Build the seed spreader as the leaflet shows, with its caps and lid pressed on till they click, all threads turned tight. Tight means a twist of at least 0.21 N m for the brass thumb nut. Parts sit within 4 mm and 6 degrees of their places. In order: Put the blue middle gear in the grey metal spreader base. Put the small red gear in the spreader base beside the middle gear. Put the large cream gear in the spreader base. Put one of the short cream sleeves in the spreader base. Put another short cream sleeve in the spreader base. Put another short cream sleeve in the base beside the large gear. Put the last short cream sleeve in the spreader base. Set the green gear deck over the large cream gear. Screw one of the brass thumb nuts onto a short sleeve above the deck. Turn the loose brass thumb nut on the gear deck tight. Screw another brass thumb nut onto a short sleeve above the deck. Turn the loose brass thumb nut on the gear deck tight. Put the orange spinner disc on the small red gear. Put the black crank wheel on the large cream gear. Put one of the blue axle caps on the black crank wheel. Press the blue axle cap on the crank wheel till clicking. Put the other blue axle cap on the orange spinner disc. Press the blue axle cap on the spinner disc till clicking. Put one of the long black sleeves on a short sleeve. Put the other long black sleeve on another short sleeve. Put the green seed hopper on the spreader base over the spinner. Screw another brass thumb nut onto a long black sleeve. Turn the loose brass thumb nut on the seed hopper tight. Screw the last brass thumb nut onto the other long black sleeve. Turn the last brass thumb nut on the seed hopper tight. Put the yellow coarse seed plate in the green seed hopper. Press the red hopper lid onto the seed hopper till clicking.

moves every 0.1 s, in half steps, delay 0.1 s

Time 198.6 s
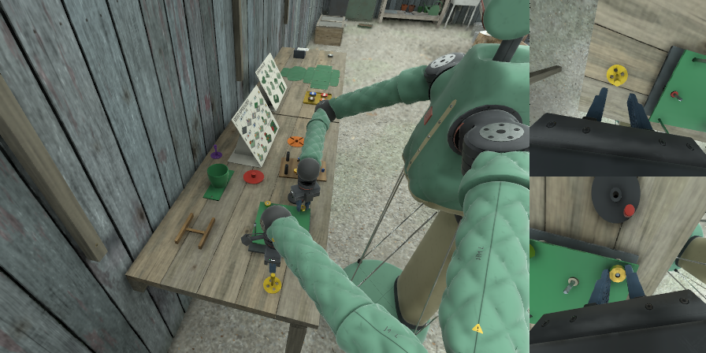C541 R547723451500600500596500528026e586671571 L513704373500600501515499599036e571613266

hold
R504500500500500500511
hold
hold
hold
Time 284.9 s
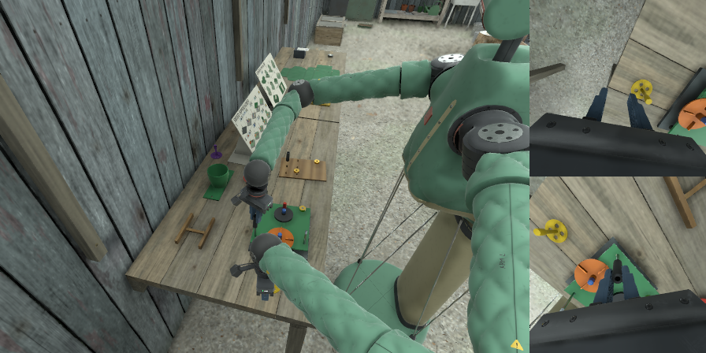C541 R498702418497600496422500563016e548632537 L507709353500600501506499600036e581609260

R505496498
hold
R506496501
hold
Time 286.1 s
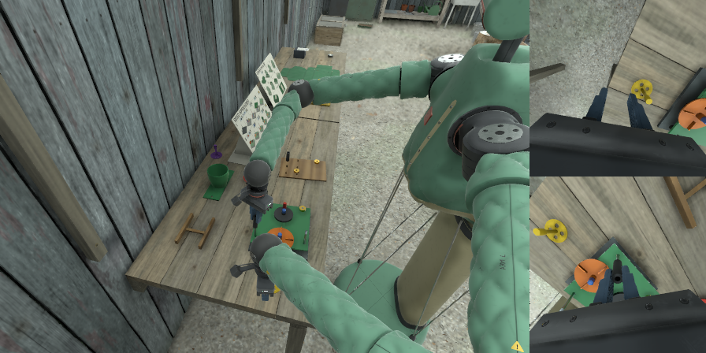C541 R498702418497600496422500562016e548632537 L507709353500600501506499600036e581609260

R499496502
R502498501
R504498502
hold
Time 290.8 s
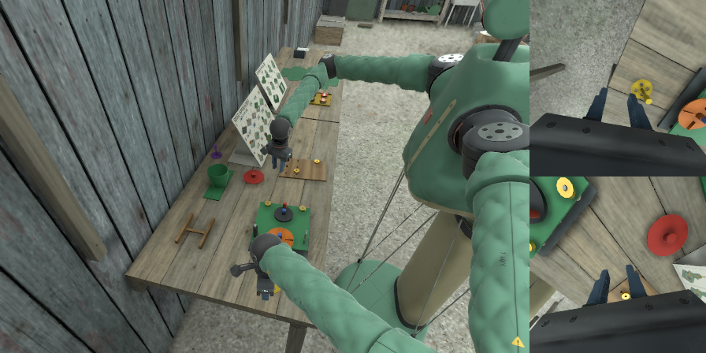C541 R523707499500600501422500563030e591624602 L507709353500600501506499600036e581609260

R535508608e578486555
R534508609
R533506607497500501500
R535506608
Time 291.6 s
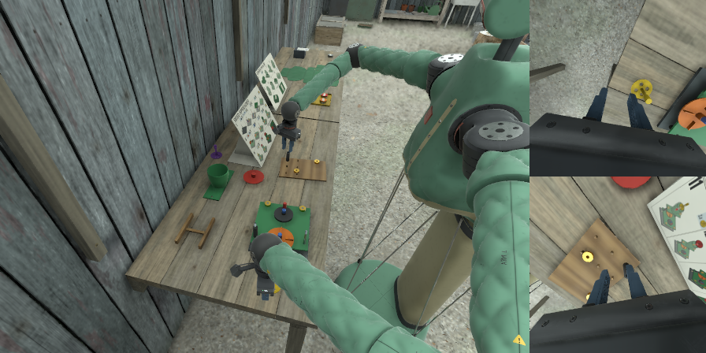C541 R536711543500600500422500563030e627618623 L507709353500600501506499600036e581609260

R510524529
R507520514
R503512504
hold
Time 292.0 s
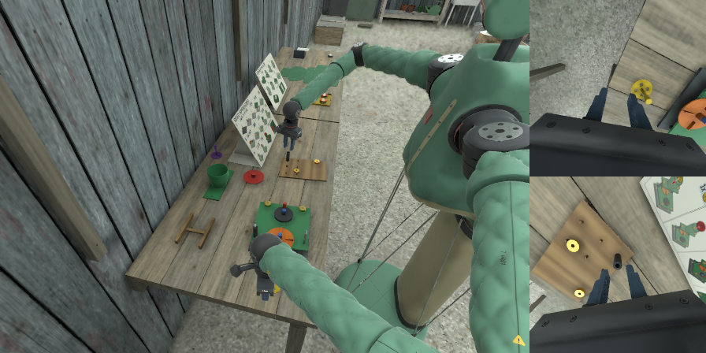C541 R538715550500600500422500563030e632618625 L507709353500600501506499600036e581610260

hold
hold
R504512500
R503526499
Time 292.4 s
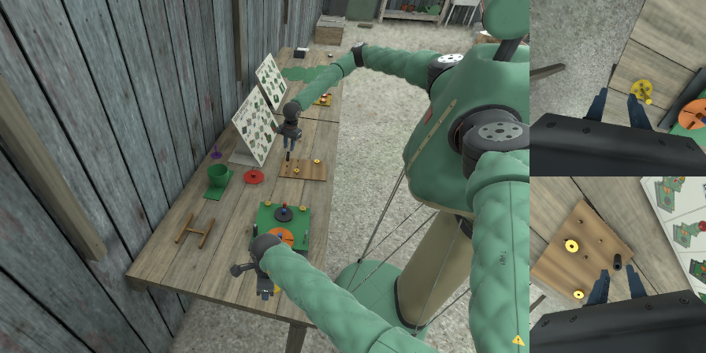C541 R538716550500600500422500563030e632619625 L507709353500600501506499600036e581610260

R503534499
R502534501
R502530501
R502522501
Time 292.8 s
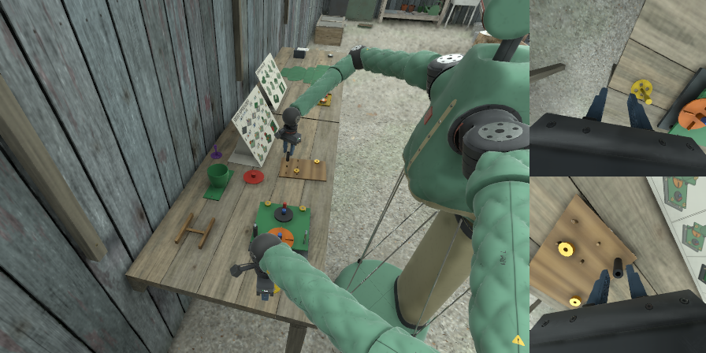C541 R538724550500600500422500563030e630622624 L507709353500600501506499600036e581610260

R502510501
hold
hold
R502498501500500500470
hold
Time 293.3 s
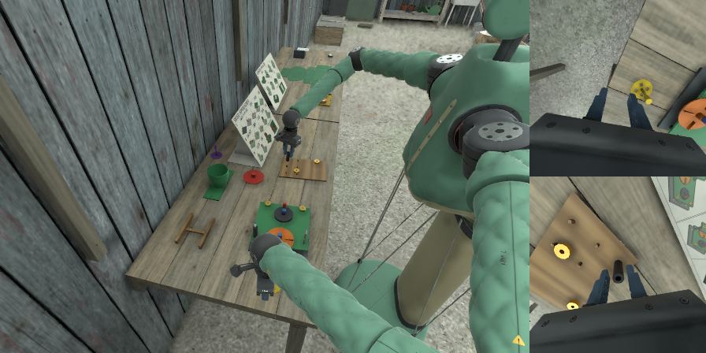C541 R538726550500600500422500563030e630623623 L507709353500600501506499600036e581610260

hold
hold
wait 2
R504496502
R502482501
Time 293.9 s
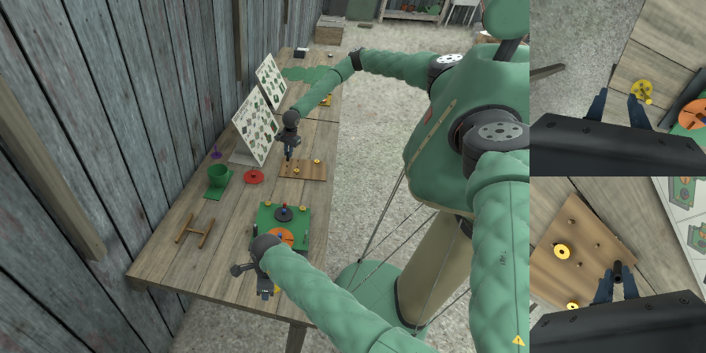C541 R538726550500600500422500563016e630623623 L507709353500600501506499600036e581610260

R502464496e493484501
R504450478
R505446453
R506456423499500502500
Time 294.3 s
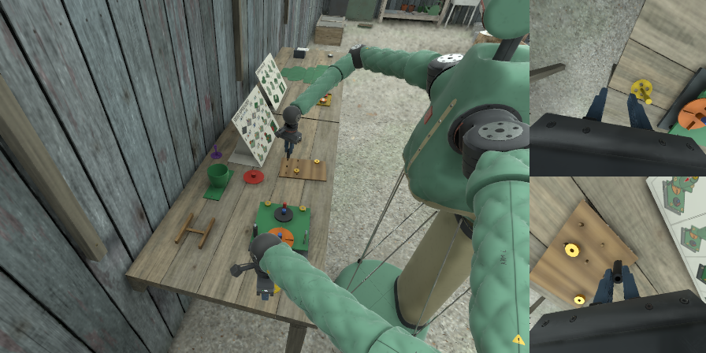C541 R538718546500600500422500563016e630620624 L507709353500600501506499600036e581609260

R505468401
R509474389e427514467
R507476388e422514463
R508474386e421516460
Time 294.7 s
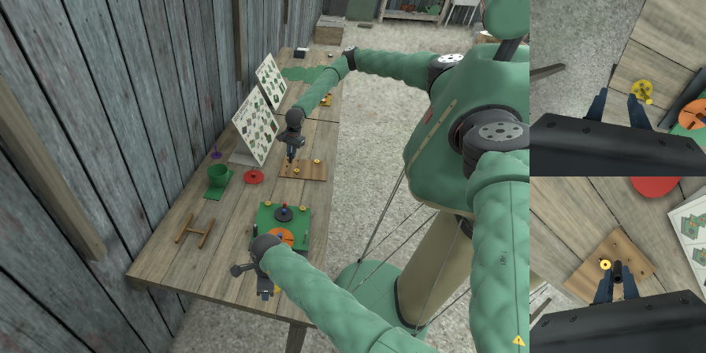C541 R539712526499600500422499563016e620622620 L507709353500600501506499600036e581610260

R510474387497500501500e423518457
R508474391e421518451
R508474391e419514448
R507474388497500501500
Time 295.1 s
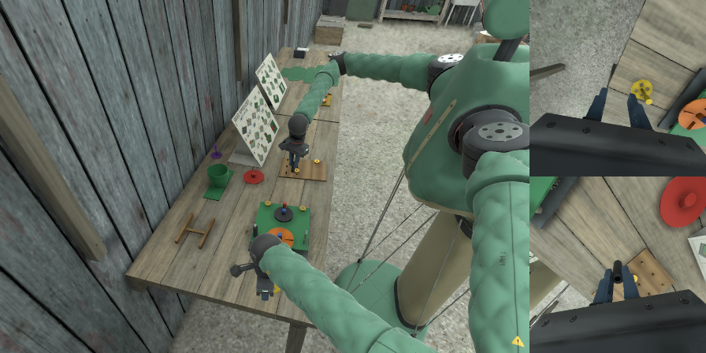C541 R540707502499600499422500563016e604625611 L507709353500600501506499600036e581610260

R507474388
R508476391
R508476391e417516423
R508474391497500501500e421512420
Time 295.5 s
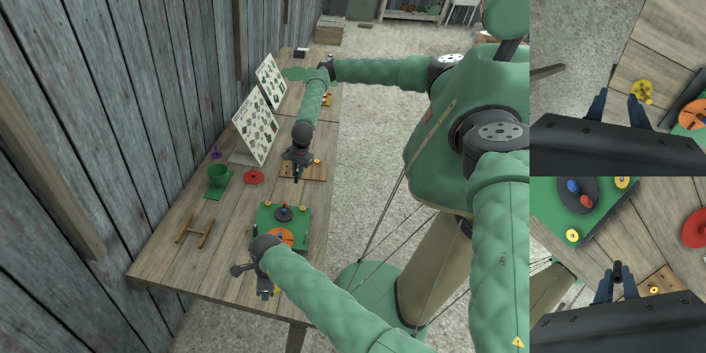C541 R541702477499600498422500563016e587629598 L507709353500600501506499600036e581610260

R509474389e422512414
R509474389
R507474388499498502500
R506474390
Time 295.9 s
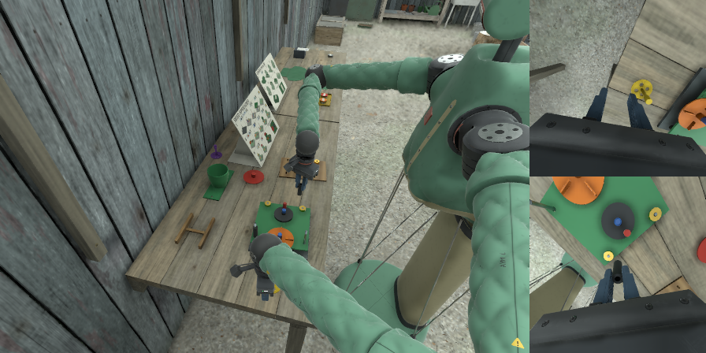C541 R543697453498600497422500563016e571631580 L507709353500600501506499600036e581610260

R510474392497500501500
R509474389e441504396
R507474393
R507476401499500502500
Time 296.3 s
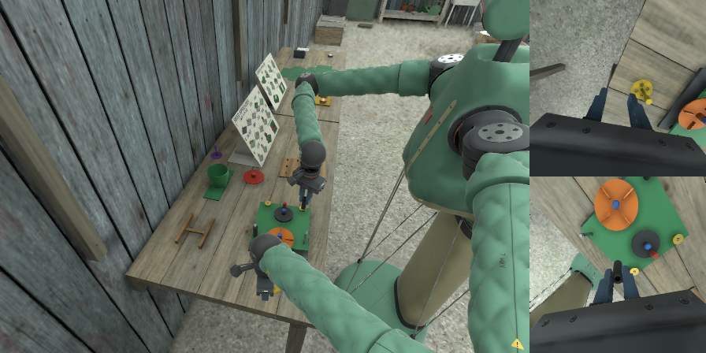C541 R544692429498600497422500563016e558633559 L507709353500600501506499600036e581610260

R507480412
R507486430
R505496449
R504506473497500501500
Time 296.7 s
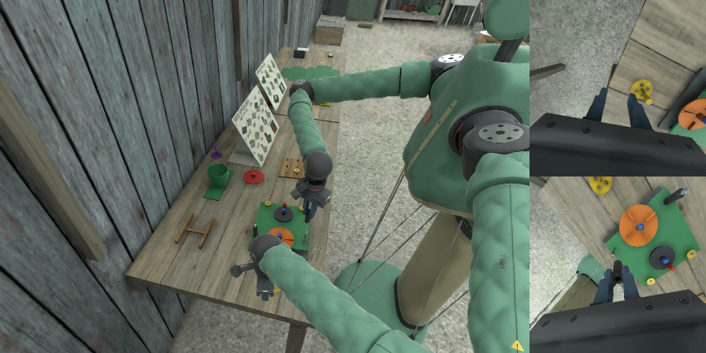C541 R545689412497600497422500563016e549633541 L507709353500600501506499600036e581610260

R504512491
R504508500
R504502502
hold
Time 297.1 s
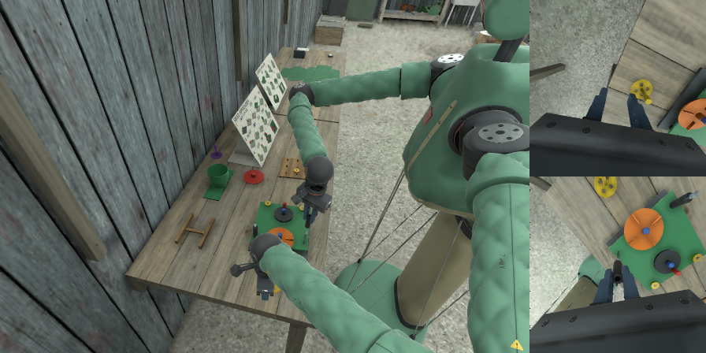C541 R545691409497600495422500563016e549635538 L507709353500600501506499600036e581610260

hold
R502508501
R502520501
R501524503
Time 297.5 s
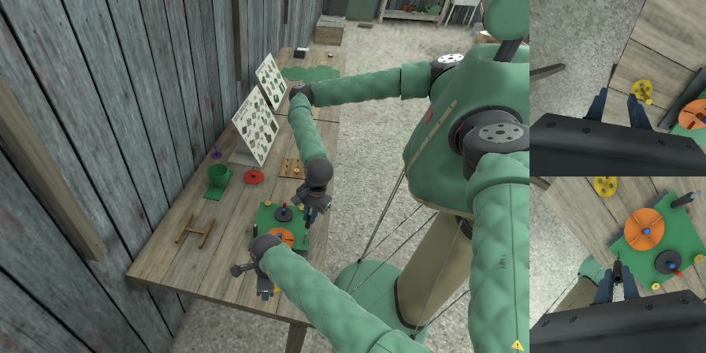C541 R545693409497600496422500563016e549636537 L507709353500600501506499600036e581610260

R501520503
R502518501
R504518502
R504518502
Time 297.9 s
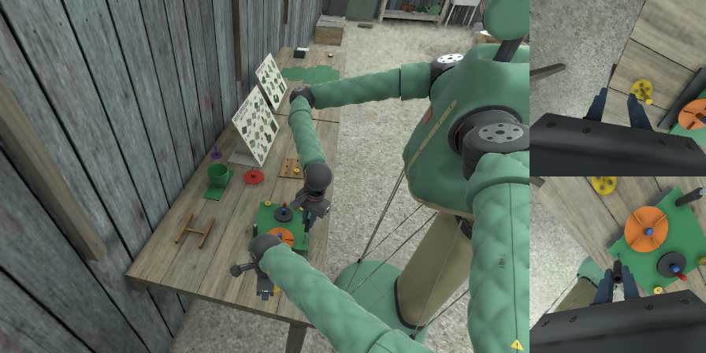C541 R544698409497600495422501563016e550638537 L507709353500600501506499600036e581610260

R503518504e499502493
R504514502e499502493
R504510502e501508494
R504508502
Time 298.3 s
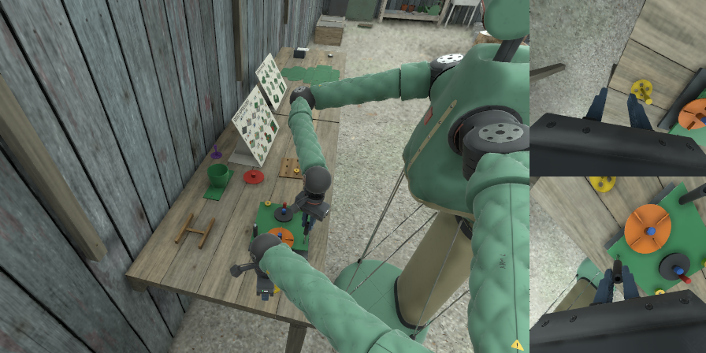C541 R544701409497600496422500563016e550639537 L507709353500600501506499600036e581610260

R504508502500500500500
hold
hold
R502504501504500497500
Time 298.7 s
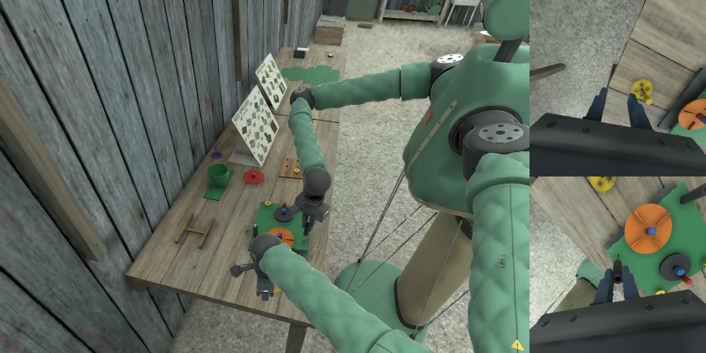C541 R545702409497600496422500563016e550640537 L507709353500600501506499600036e581610260

R501508498507500495500
R501514498506500496500
R503518499503500499500
R502530501
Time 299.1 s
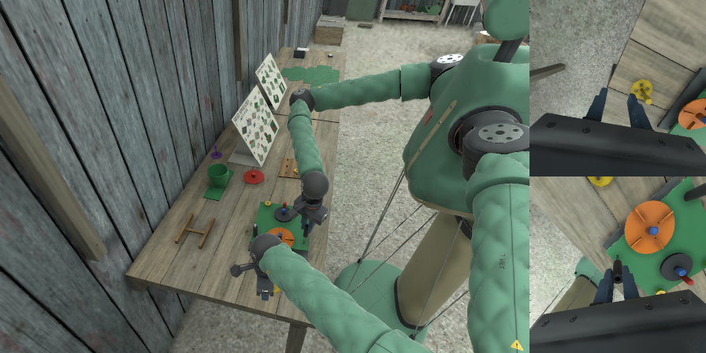C541 R544705409500600500422500563016e550640535 L507709353500600501506499600036e581610260

R502536501500500500500
R502538501
R502534501
R504526502
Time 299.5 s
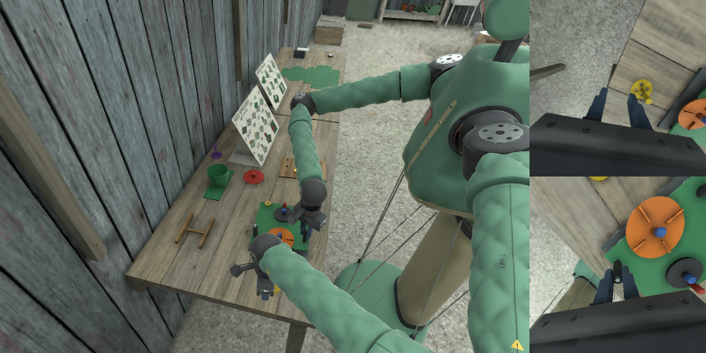C541 R544713409500600500422500563016e551644534 L507709353500600501506499600036e581610260

R504516502
hold
hold
hold
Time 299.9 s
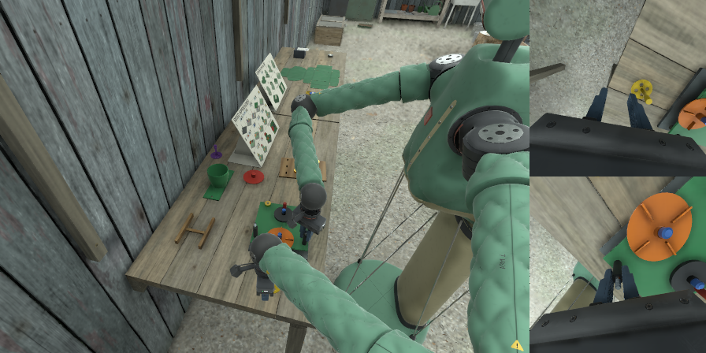C541 R544716409500600500422500563016e552647534 L507709353500600501506499600036e581610260

R502498501500500500514
hold
hold
hold
R503488504
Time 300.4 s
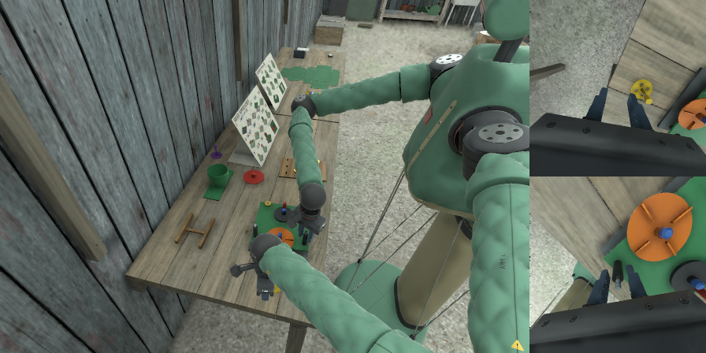C541 R544716409500600500422500563030e552647534 L507709353500600501506499600036e581610260

R503474504
R502456501
R502440501e487468496
R496434509500502500540
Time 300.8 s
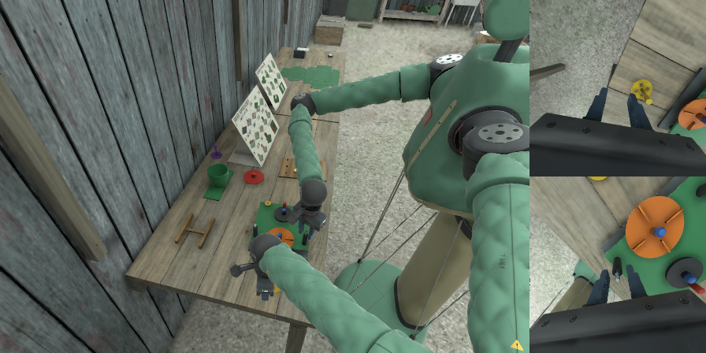C541 R544710409500600500422500563030e551645534 L507709353500600501506499600036e581610260

R480438524500506500540
R461458544500512500540
R443482564500518500540
R431498575500520500540
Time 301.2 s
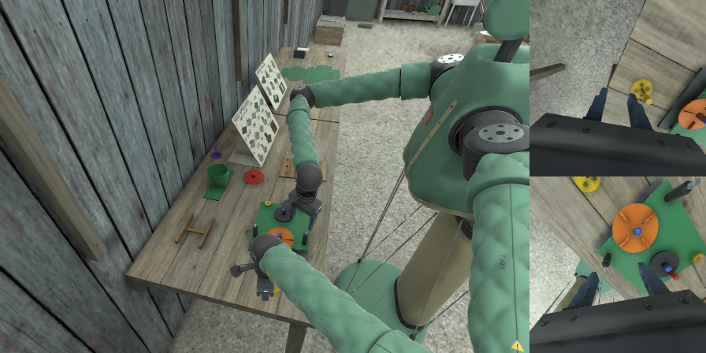C541 R538700415500600500426500568070e550638539 L507709353500600501506499600036e581610260

R426502580500522500500
R424500579500522500500e519492549
R427502578500522500500e517488544
R427502578500522500500
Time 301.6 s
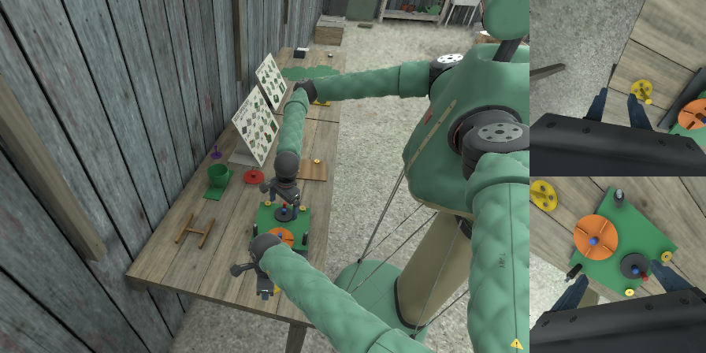C541 R522700432500600500438500578110e555636552 L507709353500600501506499600036e581610260

R426502580500522500500
R427502578501522503500
R424502581501522503500
R427502578500522500500e508492520
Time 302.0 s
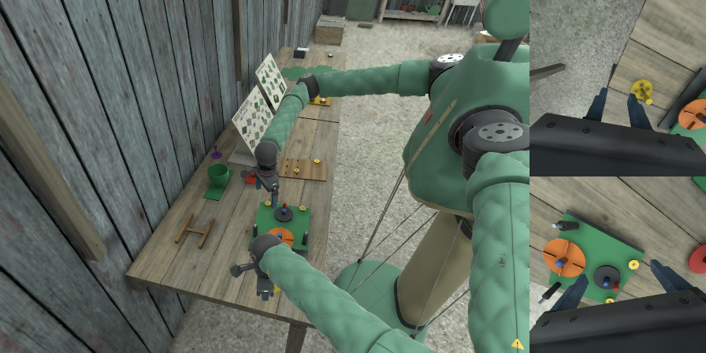C541 R506702448500600500452500587110e559634561 L507709353500600501506499600036e581609260

R426500580500522500500
R427498578499522502500
R428502576499522502500
R427502578502522501500
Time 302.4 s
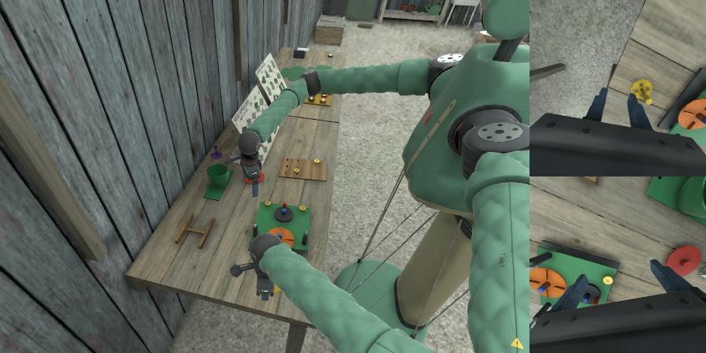C541 R489702465500600499467501594110e562633567 L507709353500600501506499600036e581609260

R426502580502522501500e495496496
R426500580499522502500e494492495
R427502578499522502500
R430502577502522501500
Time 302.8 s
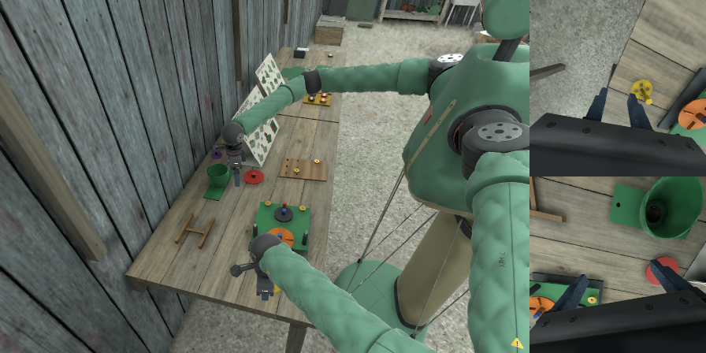C541 R473703481500600500482500598110e563631570 L507709353500600501506499600036e581609260

R430502577502522501500
R433500570499518502500
R440500565499516502500e482498473
R456506550502514501500
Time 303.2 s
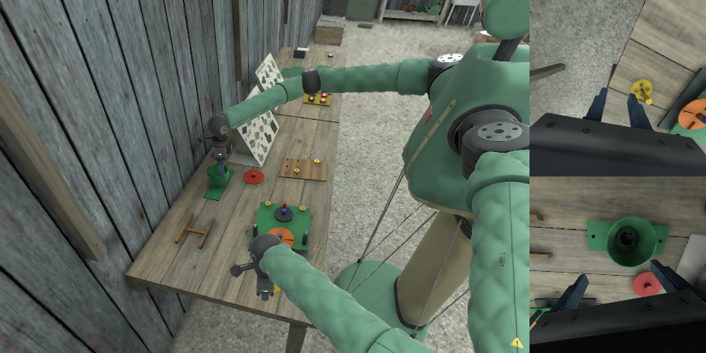C541 R458704497500600499497501600110e563631569 L507709353500600501506499600036e581609260

R470514534502510501500
R482518520499506502500
R493516510
R500510504
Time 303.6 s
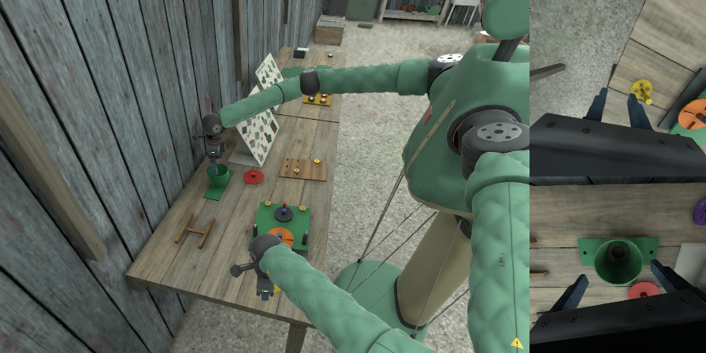C541 R451708504500600499504501600110e561631566 L507709353500600501506499600036e581609260

R504504500502500501500
hold
hold
hold
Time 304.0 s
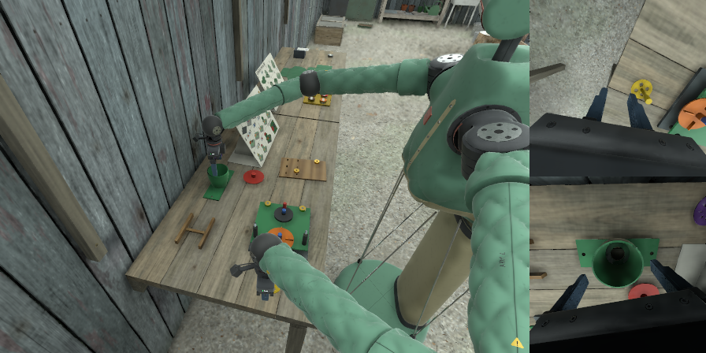C541 R451709504500600500504500600110e561632566 L507709353500600501506499600036e581609260

R501510503
R501524503
R504534502
R504534502
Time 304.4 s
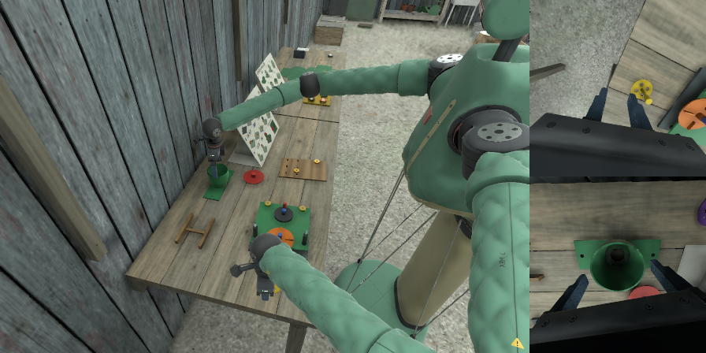C541 R451713504500600500504500600110e561634565 L507709353500600501506499600036e581609260

R504528502
R503520499500500500460
R503510499500500500460
R502500501500500500460
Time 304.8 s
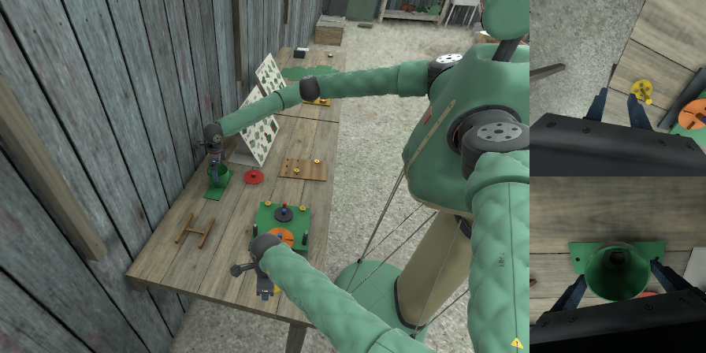C541 R451719504500600500504500600108e561637563 L507709353500600501506499600036e581609260

R501496503499502502460
R502494501499500502490
R504480500500500500490e489492486
R507464495500498500490e487484489
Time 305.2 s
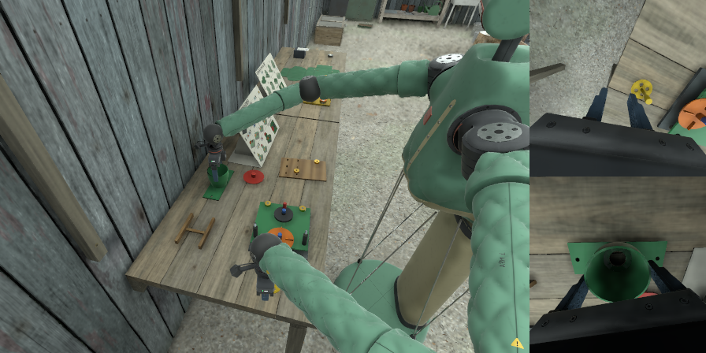C541 R451719504500600500504500600099e561638563 L507709353500600501506499600036e581609260

R518450480500488500500e493480497
R535446459500478500500
R552448438500468500500
R563458424498460499500
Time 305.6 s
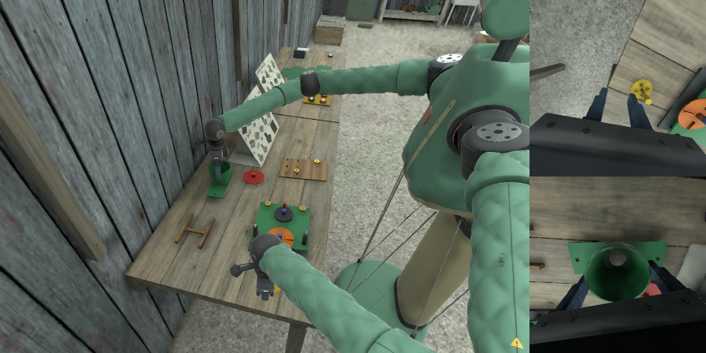C541 R456709497499600501493499600099e561633566 L507709353500600501506499600036e581609260

R568464417498456499500e490492489
R567464415500456500500e484488481
R568464413501456498500e483490476
R567462415499456497500e484492477
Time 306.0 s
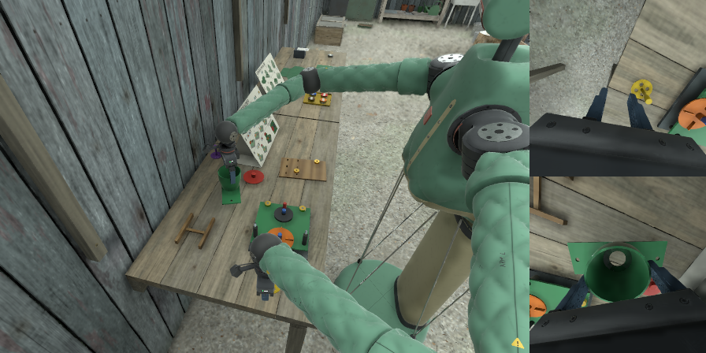C541 R470702480499600501462499592099e561630567 L507709353500600501506499600036e581609260

R569462416498454499500e482492473
R568462417500454500500e479488470
R570462414500454500500
R567462415500456500500
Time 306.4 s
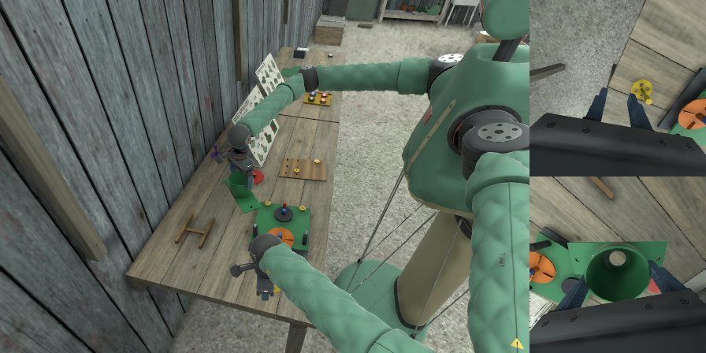C541 R484695461500600500433499574099e559626565 L507709353500600501506499600036e581609260

R567464417500458500500
R568464417500456500500
R570464414498454499500e471488449
R569468416498456499500e472488447
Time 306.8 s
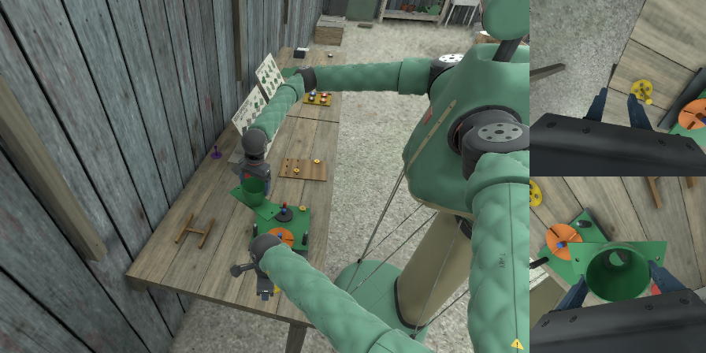C541 R498688443499600500413499549099e554624558 L507709353500600501506499600036e581609260

R570472414500454500500e470492437
R570478414500454500500e470492433
R564482422500458500500
R557484432500464500500
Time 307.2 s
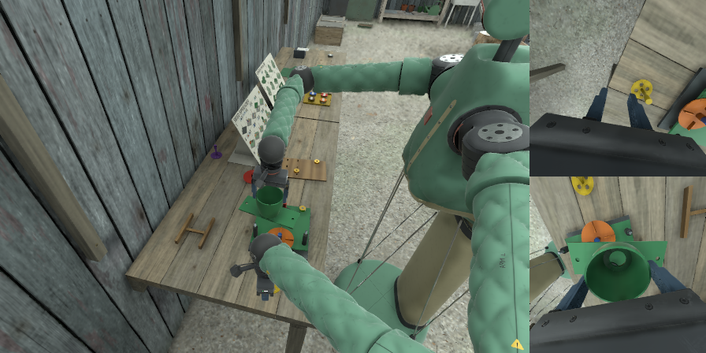C541 R512683424500600500402500517099e549621547 L507709353500600501506499600036e581609260

R546492446500472500500
R535500459498478499500
R522508477498488499500
R510512494500496500500
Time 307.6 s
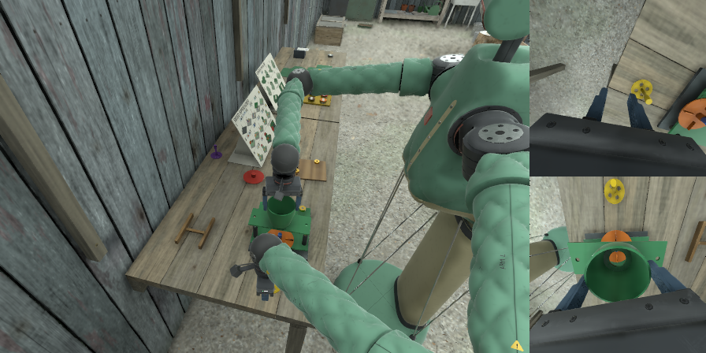C541 R521683413500600500400500498099e545621538 L507709353500600501506499600036e581610260

R504508500
hold
hold
R502506501
R502514501500498500500
